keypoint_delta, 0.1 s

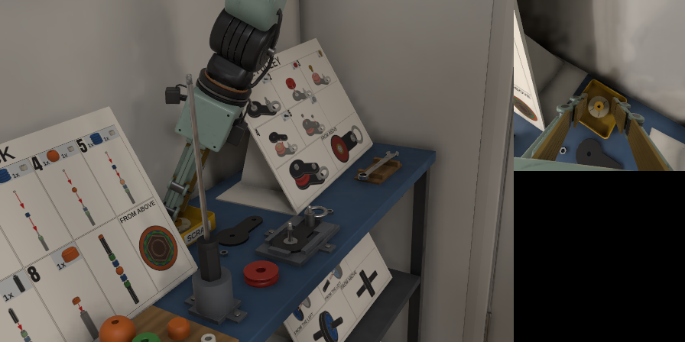R -181 438 921, -45 89 9, 19 0 98, 61. Camera 495, -3 38 92, 100 7 0

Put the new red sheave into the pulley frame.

R507474494503501497501502498
